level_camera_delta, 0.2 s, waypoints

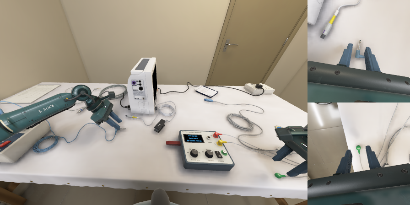R 419 355 165, 0 100 0, -5 0 100, 34. L -178 383 374, 52 85 4, 4 2 -100, 30. Base. Camera 426, 0 57 82, 100 0 0

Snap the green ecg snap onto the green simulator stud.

R513522492500500499500 L500500500
